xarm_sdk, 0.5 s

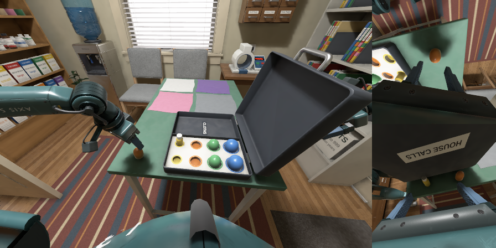R 479 -358 138, 1 77 -63, 100 -1 0, 110. L 394 223 80, 24 -11 -96, 43 90 0, 54. Base. Head 6 40. Camera 114 8 421, 76 7 -65, 10 -100 0
right.set_servo_cartesian([479.3, -357.6, 138.0, -179.7, -50.8, 89.2])
right.set_gripper_position(850)
left.set_servo_cartesian([394.2, 223.3, 79.5, -180.0, 15.2, 154.3])
left.set_gripper_position(417)
base.move(0.0, 0.0, 0.0)
head.move(5.6, 40.2)

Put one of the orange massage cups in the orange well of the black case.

right.set_servo_cartesian([479.2, -357.6, 138.0, -179.7, -50.8, 89.2])
left.set_servo_cartesian([394.5, 223.2, 62.0, -180.0, 15.2, 154.8])
base.move(-0.2, 0.1, 0.0)
